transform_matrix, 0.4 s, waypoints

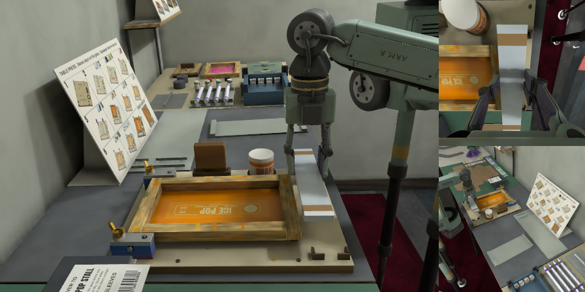R 431 246 109, 0 1 -100, -100 1 0, 45. Base. Camera 529 888 454, 9 -90 -42, -100 -7 -7
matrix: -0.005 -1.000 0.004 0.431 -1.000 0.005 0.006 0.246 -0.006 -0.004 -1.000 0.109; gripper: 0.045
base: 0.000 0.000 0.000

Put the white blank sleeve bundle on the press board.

matrix: 0.000 -1.000 -0.003 0.413 -1.000 0.000 0.004 0.246 -0.004 0.003 -1.000 0.070; gripper: 0.036
